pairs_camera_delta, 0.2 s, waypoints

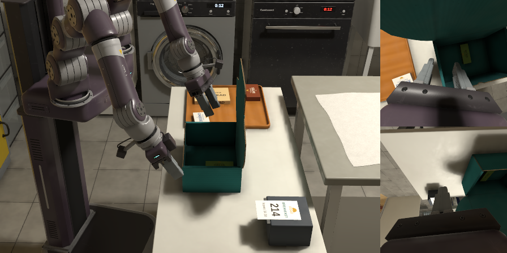R -35 123 1342, 50 69 52, -14 -53 84, 0. L 72 -59 1669, 43 85 30, -39 48 -78, 48. Base. Camera 986, 0 -85 -53

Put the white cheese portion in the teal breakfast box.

R: position x=+0 y=+0 z=+0 rotation rx=+0.0 ry=+0.0 rz=+0.0 | L: position x=-8 y=-13 z=+26 rotation rx=+0.2 ry=+7.6 rz=+4.8 grip=+2 | base forward=+0 left=+0 turn_left=+0.0
